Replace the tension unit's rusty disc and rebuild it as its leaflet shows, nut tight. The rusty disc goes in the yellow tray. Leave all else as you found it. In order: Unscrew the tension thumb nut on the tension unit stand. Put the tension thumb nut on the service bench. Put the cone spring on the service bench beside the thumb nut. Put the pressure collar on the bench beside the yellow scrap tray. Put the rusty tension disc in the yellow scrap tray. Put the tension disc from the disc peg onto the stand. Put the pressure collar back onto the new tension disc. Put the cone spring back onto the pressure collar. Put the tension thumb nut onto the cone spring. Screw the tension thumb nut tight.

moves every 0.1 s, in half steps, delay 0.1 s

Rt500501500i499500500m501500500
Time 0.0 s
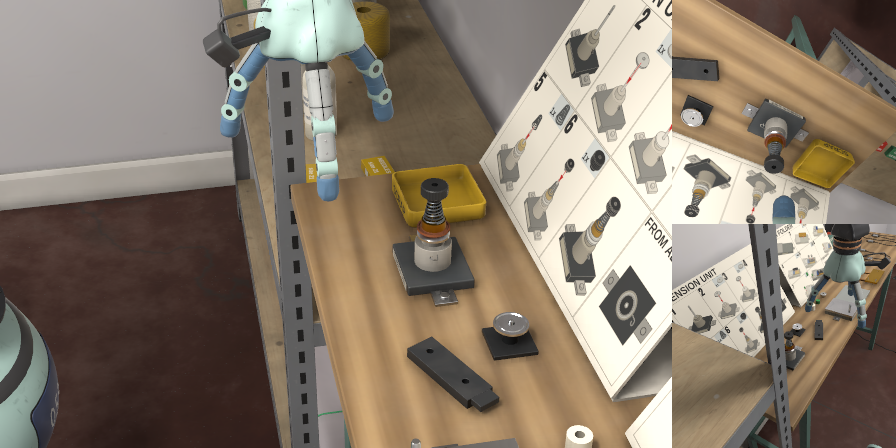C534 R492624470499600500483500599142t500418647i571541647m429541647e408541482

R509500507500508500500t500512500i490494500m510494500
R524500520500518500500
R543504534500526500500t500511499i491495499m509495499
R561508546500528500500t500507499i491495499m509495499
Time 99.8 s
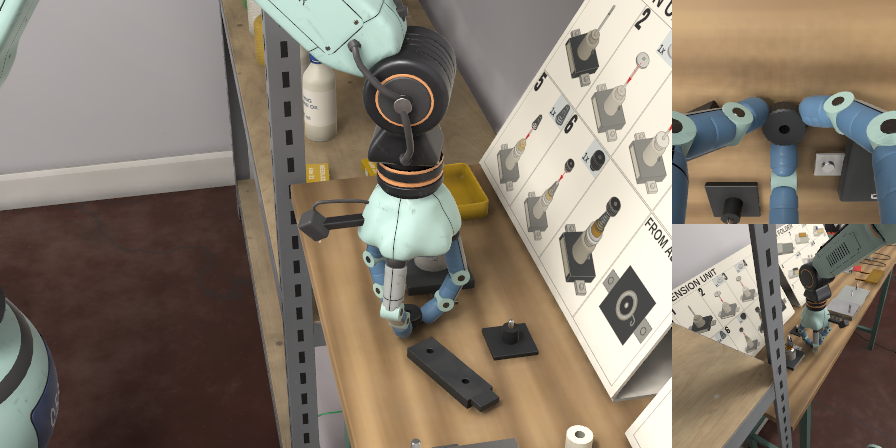C534 R513672467500600500535500594021t500481646i517509646m485509646e446554477

R500450500500492500500
R498428500500478500500
R498414504500468500500
R501410508500464500500
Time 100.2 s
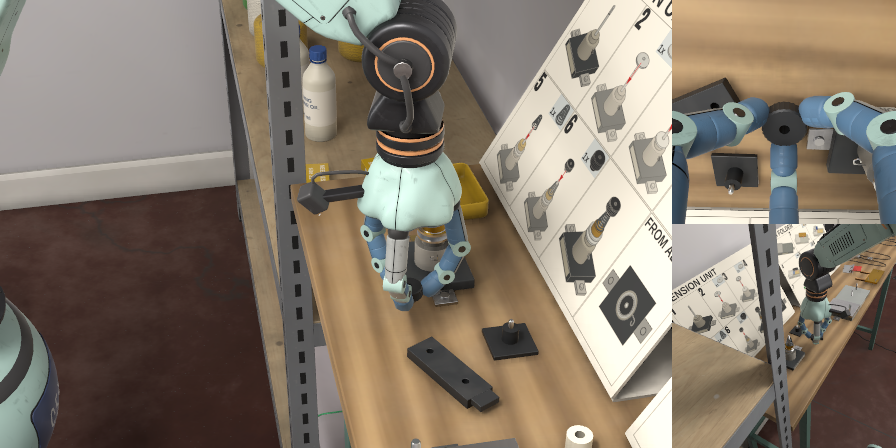C534 R513664467500600500530500595021t500481646i517509646m485509646e440551478

R506418522500464502500
R512438539500464502500
R520460560500464500500
R525480576500464500500
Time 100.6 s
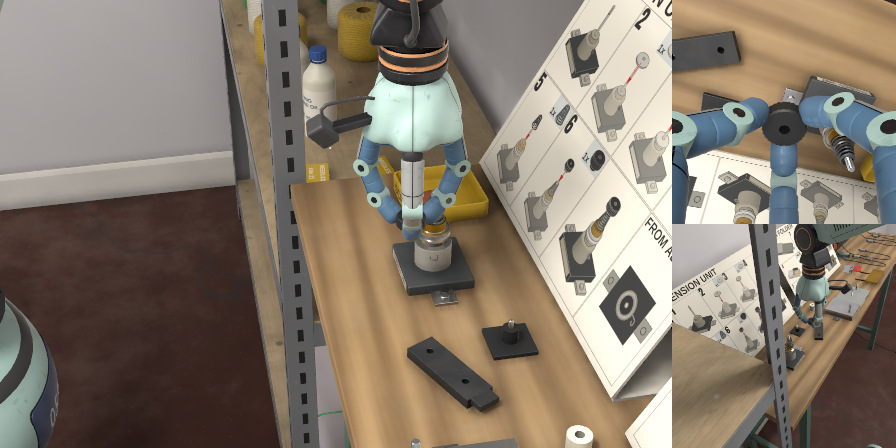C534 R514645470500600500505500600021t500481646i517509646m485509646e434548479

R525498574500464502500
R522510562502466500500
R514516545502466500500
R506518522500464500500
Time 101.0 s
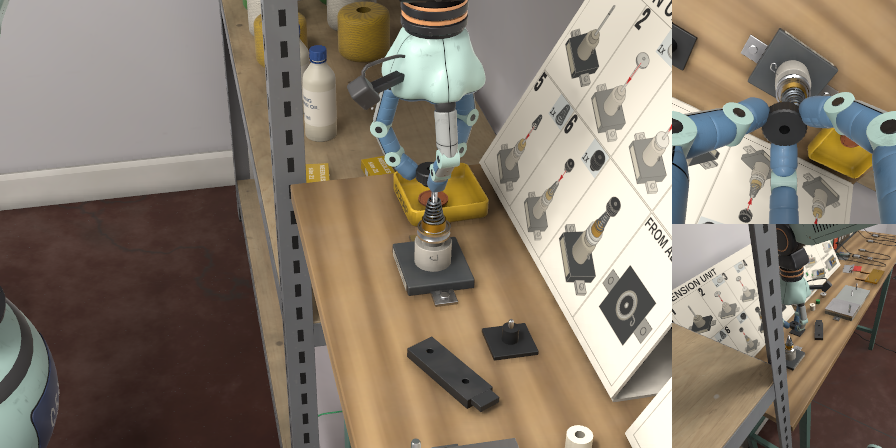C534 R519643486500600500474500597021t500481646i517509646m485509646e438550482

R503516508500452500500
R500508502502434500500
R500502500502420498500
R500500500500414498500
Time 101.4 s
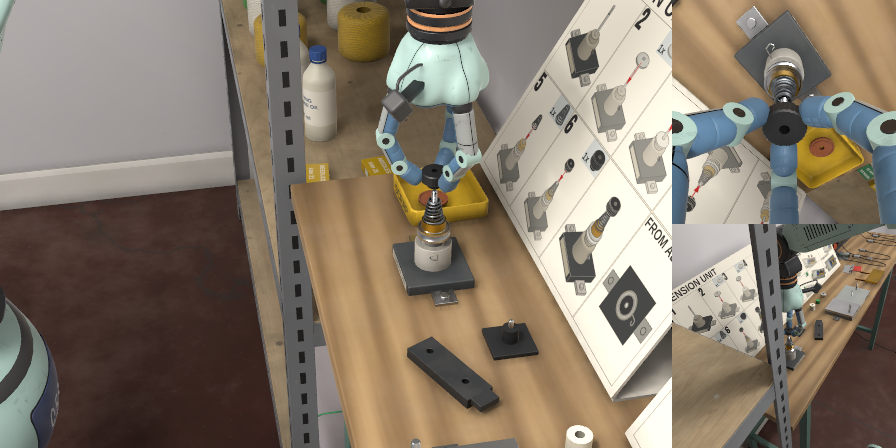C534 R520646489500600500441500580021t500481646i517509646m485509646e440551483

R500500500500412500500
R500500500500412500500
R500500498500434500500
R498500500500468500500
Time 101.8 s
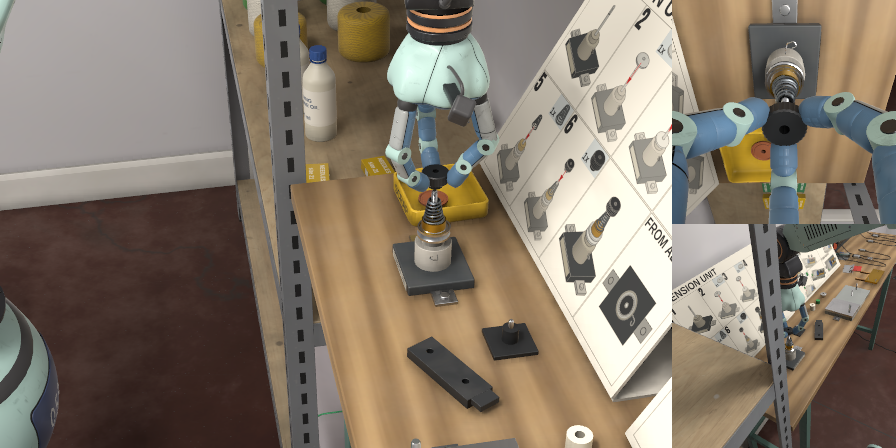C534 R520646489500600500404500527021t500481646i517509646m485509646e440551483

hold
R500500500
hold
R500502500
R500506502
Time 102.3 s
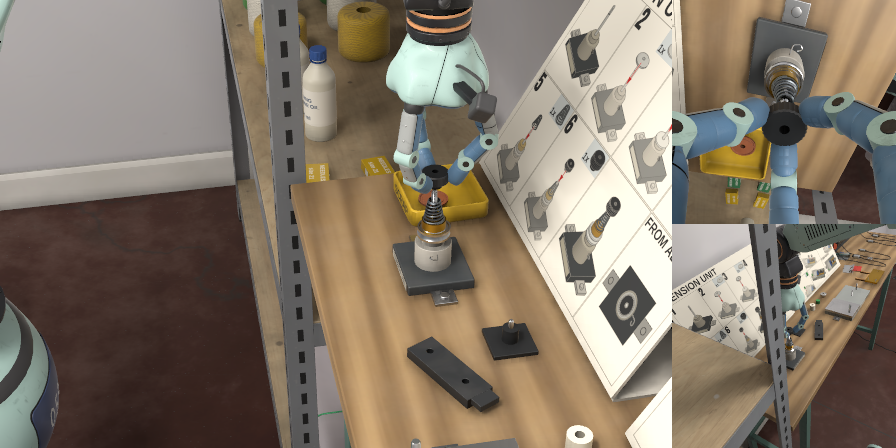C534 R520646489500600500401500514021t500481646i517509646m485509646e440551483

R500508502
R500506500
R500504500
hold
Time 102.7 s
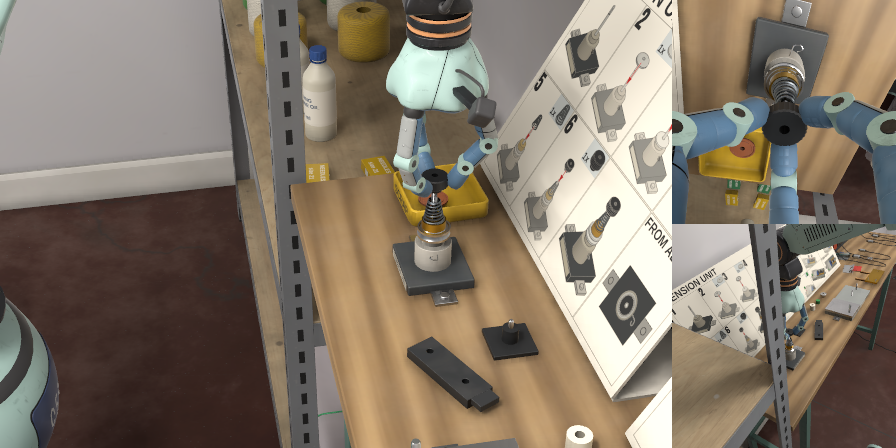C534 R520647490500600500401500514021t500481646i517509646m485509646e440551483

R500502500
R500502500
R502502500m512492493
hold
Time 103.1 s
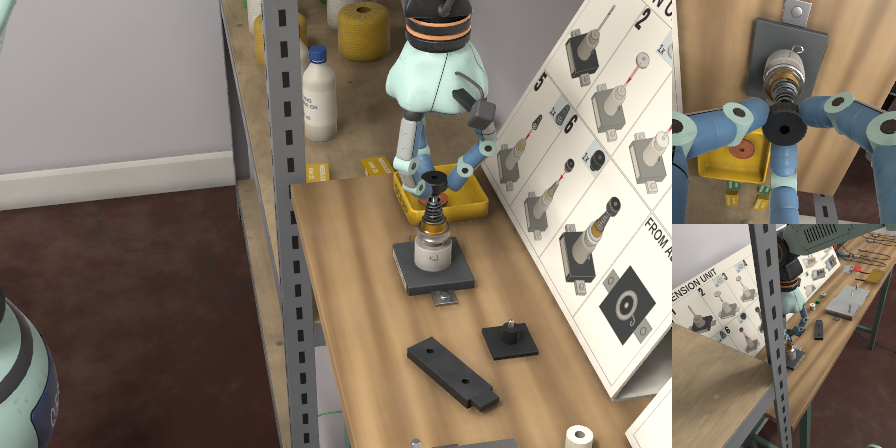C534 R520647490500600500401500514021t500481646i517509646m485509646e440551483

R500500500
hold
hold
R500502500t500512494i485491491m514491492
R500504500i484491491m515491492
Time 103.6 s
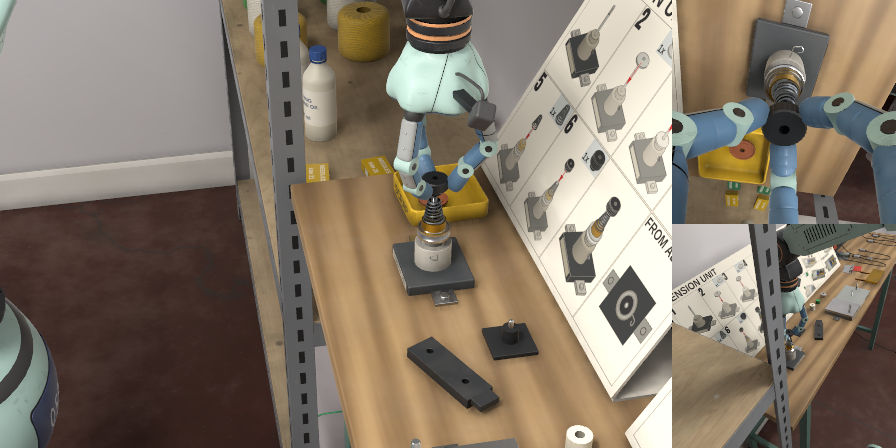C534 R520648490500600500401500514021t500481646i517509646m484508646e440551483

R500504500
R500504500
R500504500
R500504500500504500500
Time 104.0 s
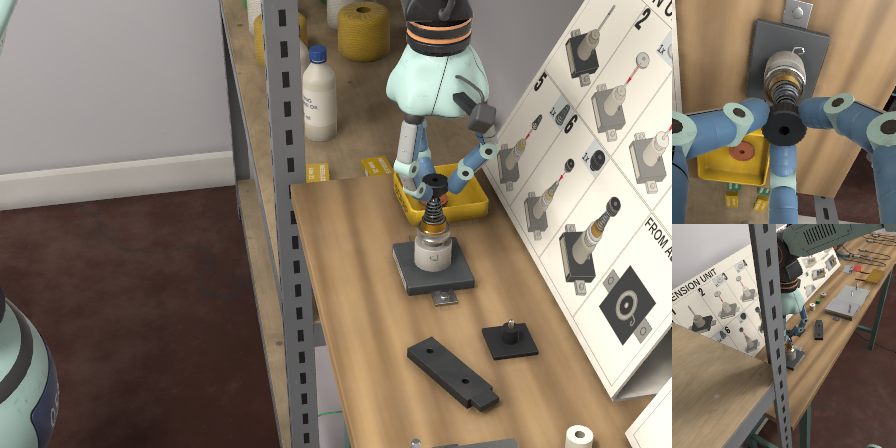C534 R520648490500600500401500514021t500481645i516509645m484508646e441551483

R500502500500522500500
R500502500500546500500
R500500500500574500500
R500500500500596500500
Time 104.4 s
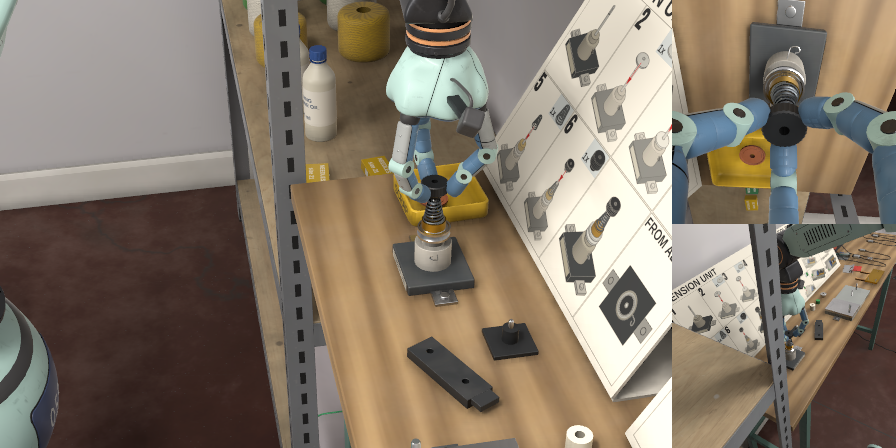C534 R520649490500600500405500531021t500481645i517509645m484509646e441551483

R500502500500606500500
R500502500500608502500
R500500500500608502500
R500500500500608500500
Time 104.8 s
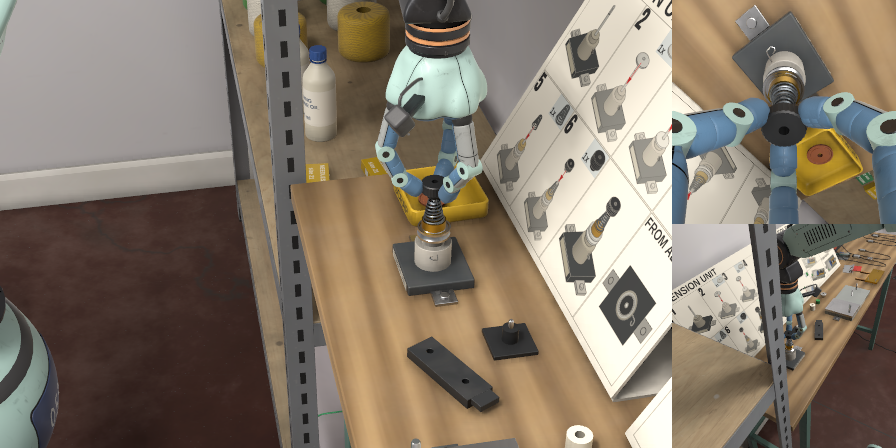C534 R520649490500600500452500588021t500481645i517509645m484509646e441551483

R500500500500608500500
R500500500500608500500
R500502500500608500500
R500500500502608500500
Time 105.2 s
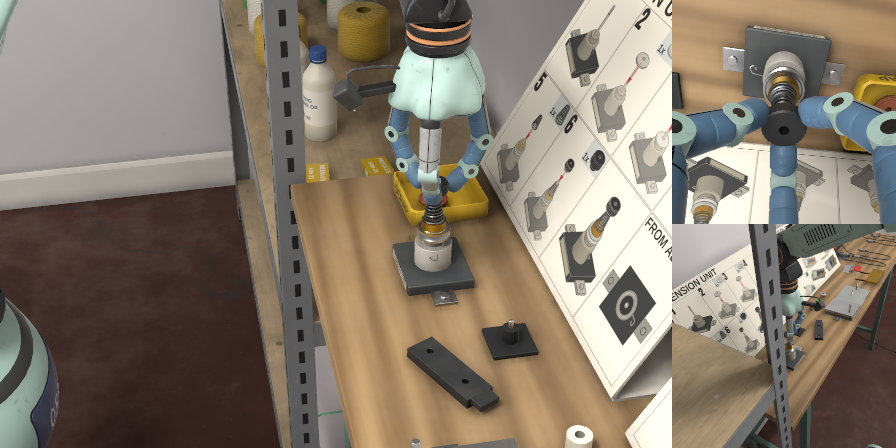C534 R520649489500600500530500595021t500481645i517509645m484509646e441551483

R500500500502608500500
R500500500500608502500
R500500500500606502500
R500500500502608500500
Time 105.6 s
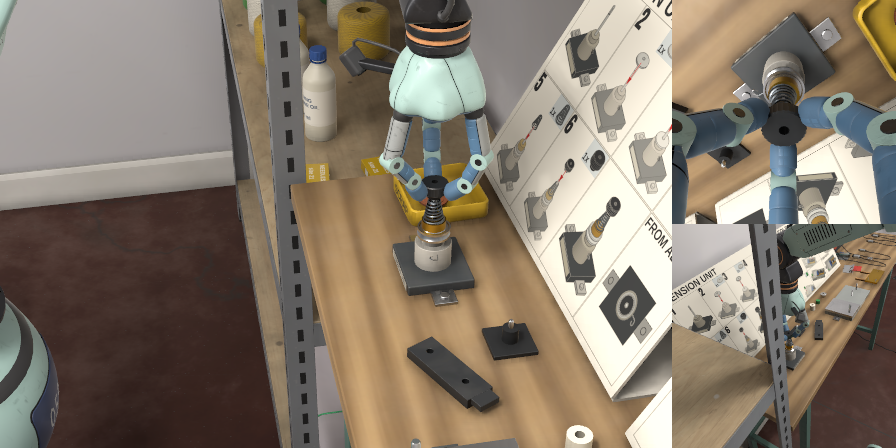C534 R520649489500600500585500552021t500481645i517509645m484509646e441551483

R500500500502608500500
R500500502500606500500
R500500502500608500500
R500500500500606500500
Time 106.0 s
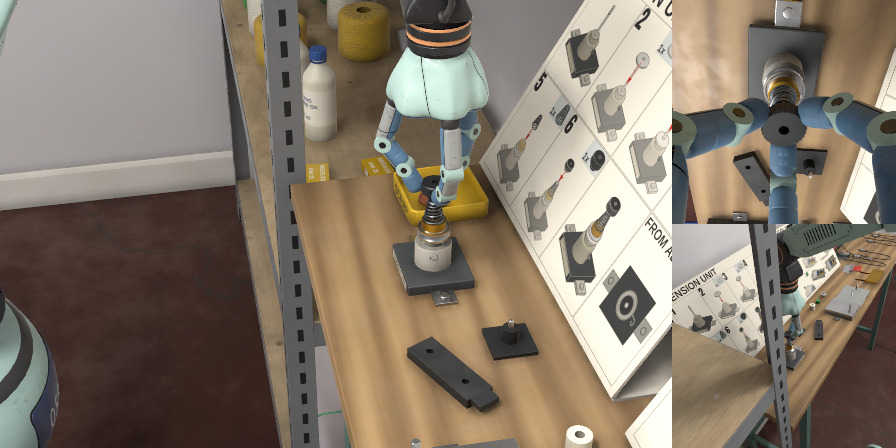C534 R520649489500600500593500464021t500481645i516509645m484509646e441551483

R500500500500606500500
R502500500500608500500
R502500500502608500500
R502500500502608500500
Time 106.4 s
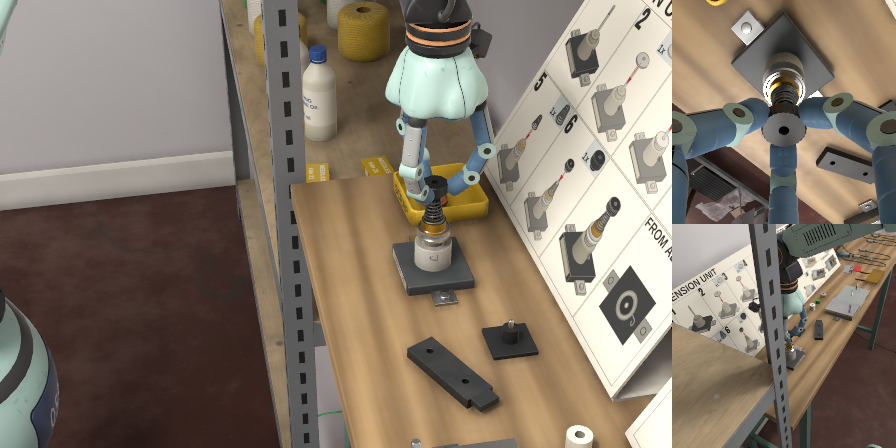C534 R520649489500600500548500412021t500481645i516509645m484509646e441551483

R502500500500608500500
R502500500500608500500
R502500500500608500500
R502500500500608500500
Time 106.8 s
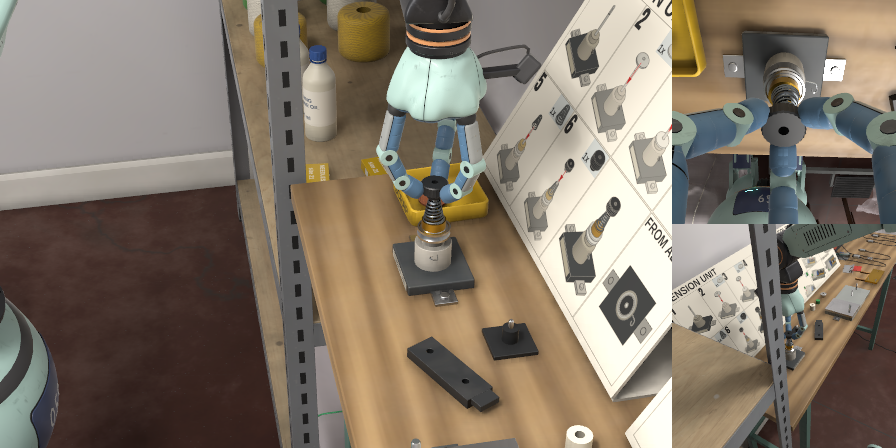C534 R520649489500600500460500409021t500481645i516509645m484508646e441551483

R502500500500608500500
R502500498500602500500
R502500498500562500500i485491492m516490491
R502500498500522500500
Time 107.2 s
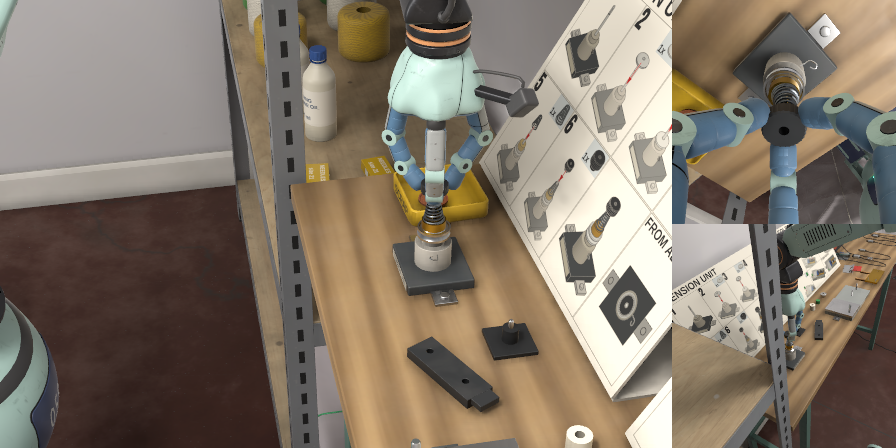C534 R520649489500600500406500465021t500481645i516509645m484509646e441551483

hold
hold
R500500500
hold
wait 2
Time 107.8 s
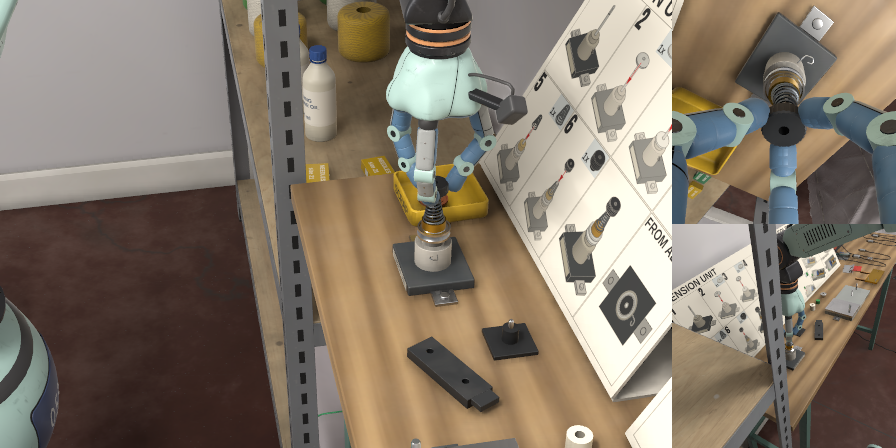C534 R520649489500600500403500474021t500481645i516509645m484508646e441551483

R502500498500498500500t500510495i488492493m514492492
R502500498500492500500t500504498i495497497m506497497
R502500498500474500500t500499500i501500500m499500500
R502500498500452498500t500497500i503501500m498501500
R500500500500426498500t500497500i503501500m498502500
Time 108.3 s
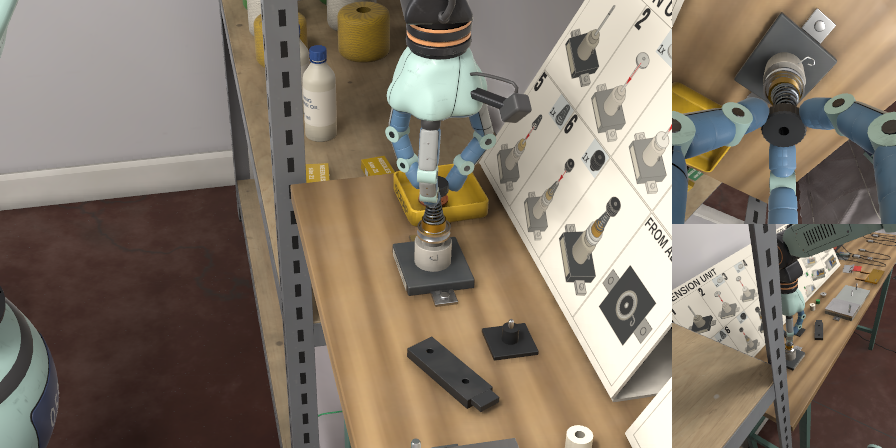C534 R520649489500600500406500466023t500480645i516510645m483509646e441551483

R500500500498404500500
R500500500498394500500
R500500500500394500500m499501500
R500500500500392500500
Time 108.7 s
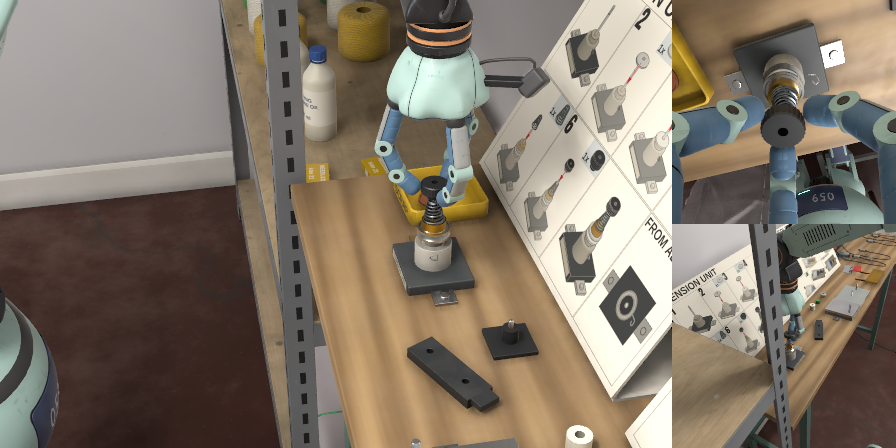C534 R520649489500600500447500415028t500478645i519511645m481510646e441551483

R500500500500392500500i501500501m499501500
R500500500500392500500t500499501i501501501m499501500
R500500500500392500500t500498501i501501501m499501500
R500500500500392500500i501501500
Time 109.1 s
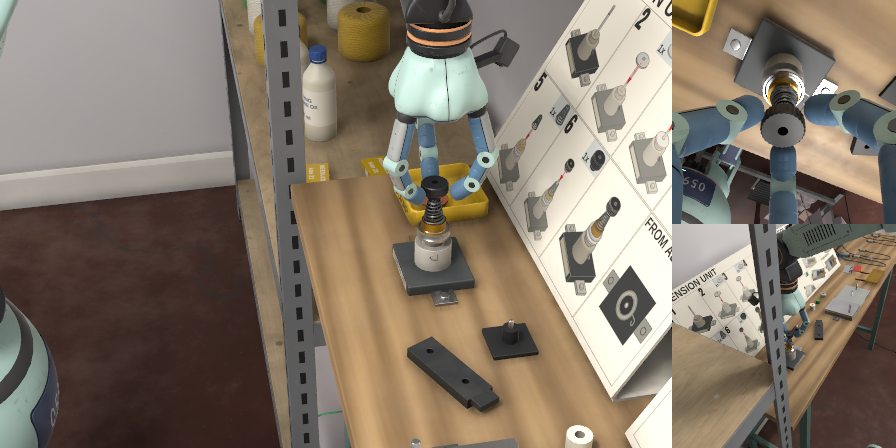C534 R520649489500600500525500403030t500477646i520511646m480511647e441551483

R500500500500394500500
R500500500500392500500i501500500
R500500500500392500500
R500500500500394500500
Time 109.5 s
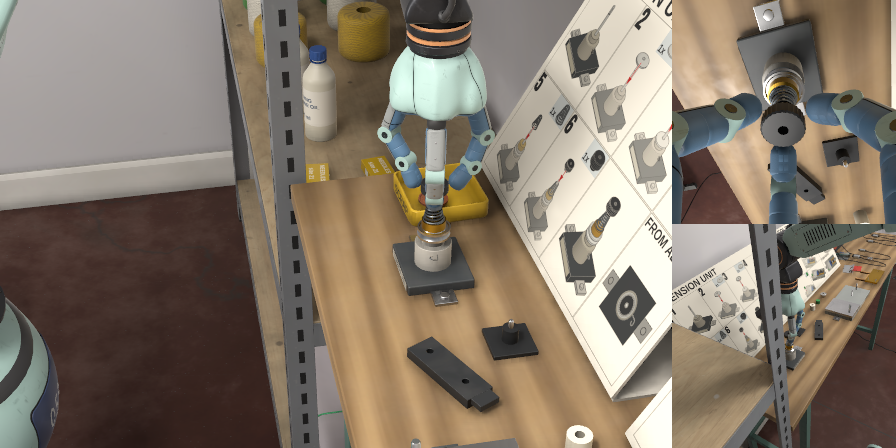C534 R520649489500600500588500452032t500476646i521512646m479512647e441551483

R500500500500392500500
R500500500500394500500
R500500500500394498500
R500500500500394498500
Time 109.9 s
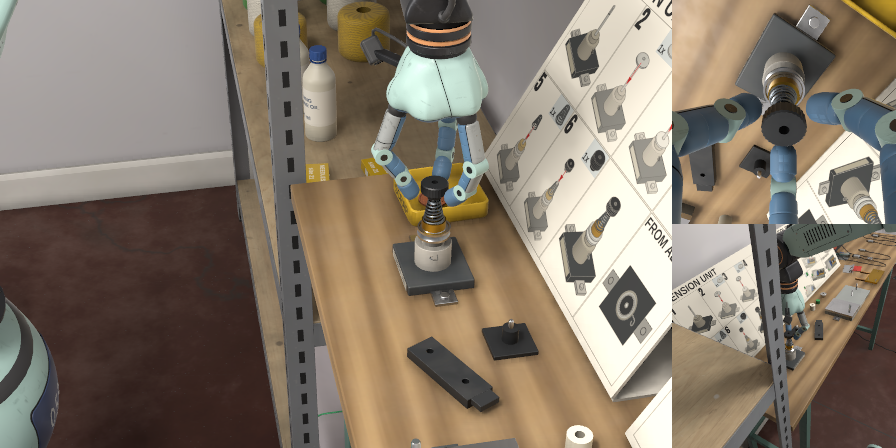C534 R520649489500600500595500531032t500476646i521512646m479512647e441551483

R500500500498394500500
R500500500498392500500
R500500500500392500500
R500500500500392500500
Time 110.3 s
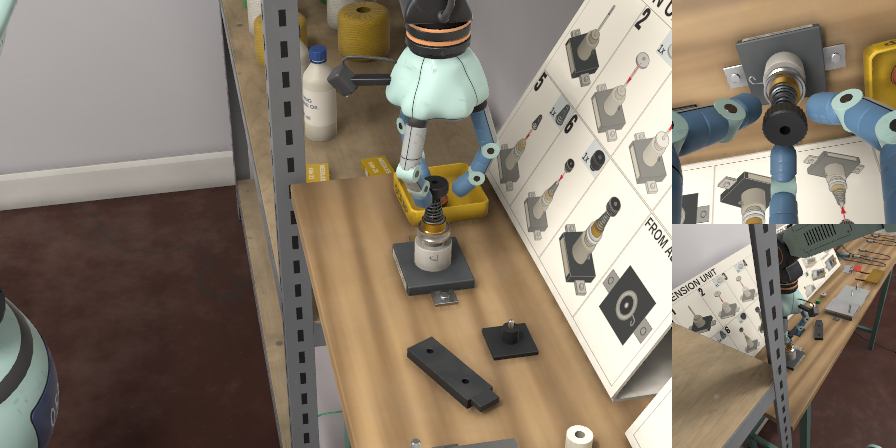C534 R520649489500600500544500590032t500476646i521512646m479512647e441551483

R500500500500392500500
R500500500500392500500
R500500500500394498500
R500500500500394498500
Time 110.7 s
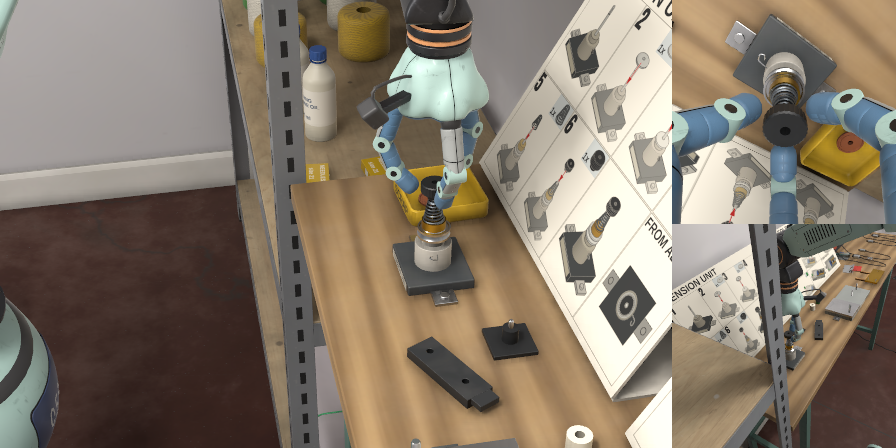C534 R520649489500600500464499593032t500476646i521512646m479512647e441551483

R500500500498394500500
R500500500498394500500
R500500500500398500500
R500500500500436500500
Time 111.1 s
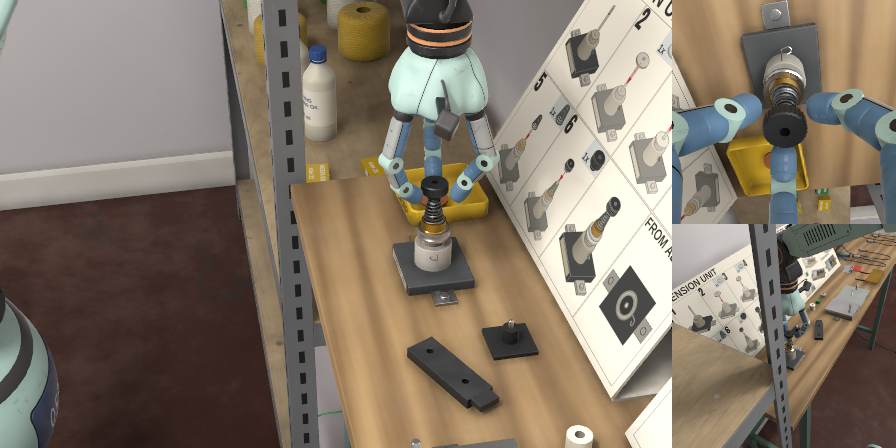C534 R520649489500600500408500539032t500476646i521512646m479512647e441551483

hold
hold
hold
R500498500t500505500i496498500m504498500
hold
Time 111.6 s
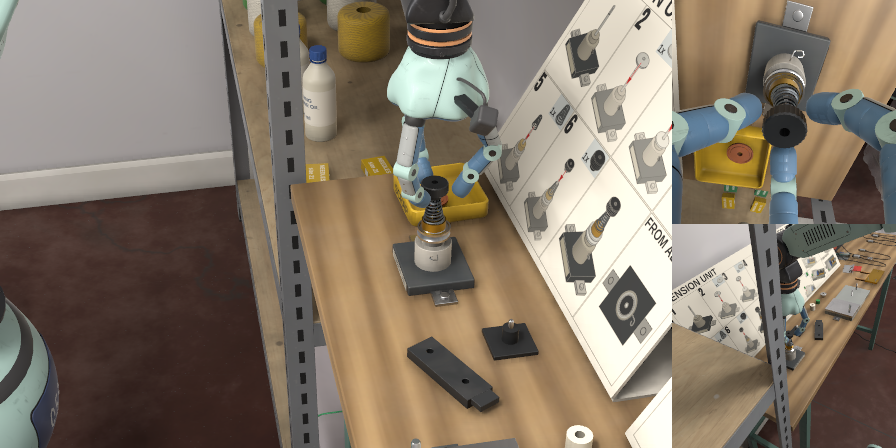C534 R520649489500600500401500512032t500476646i521512646m479512647e441551483

R500498500m504498500
R500498500500504500500t500505500i496498500m505498500
R500498500500508500500t500499500i496498500m501500500
R500500500500512500500t500501500i499499500m502499499
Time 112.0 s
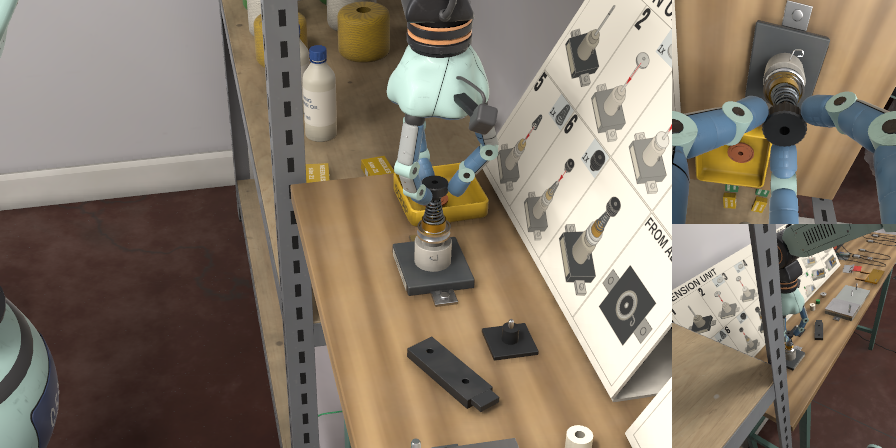C534 R520648489500600500401500514025t500480647i518510647m482510647e441551483

R500500500500528500500t500506497i492496496m509495495
R500500500500548500500t500511495i487493493m514492493
R500500500500574500500
R500500500500596500500
